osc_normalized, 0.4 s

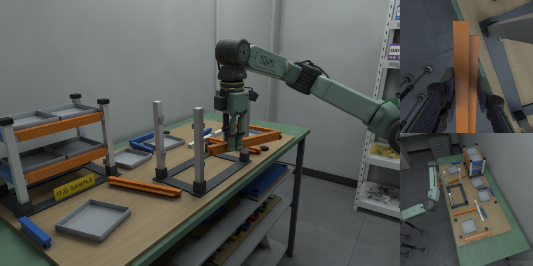R 639 298 181, 0 0 -100, 92 -39 0, 26. Base. Camera 245 959 461, 58 -76 -31, -80 -60 -1

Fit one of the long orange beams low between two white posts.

[0.188, -0.216, -0.107, 0.001, 0.001, 0.420, 0.72, 0.000, 0.000, 0.000]
